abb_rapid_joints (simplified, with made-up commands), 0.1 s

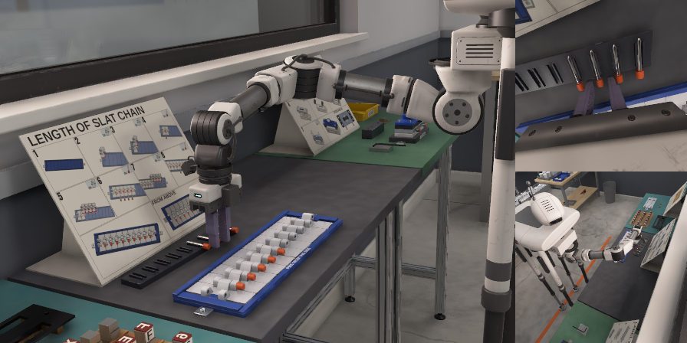R joints -10 103 -100 85 -76 81 97, 600 451 21, 1 0 -100, -8 -100 0, 24. Torso joints 616. Base. Camera -32 1382 477, 48 -83 -28, -87 -49 -5
MoveAbsJ [-9.6,103.1,-100.3,85.3,-76.4,81.0,97.1], v10, fine, tool0;
g_MoveTo 24.5;
Set_torso [616.5];
Set_base [0.0,0.0,0.0];

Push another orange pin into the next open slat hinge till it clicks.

MoveAbsJ [-9.6,103.0,-100.3,85.3,-76.4,81.0,96.6], v10, fine, tool0;
g_MoveTo 0.5;
Set_base [0.2,0.0,0.0];
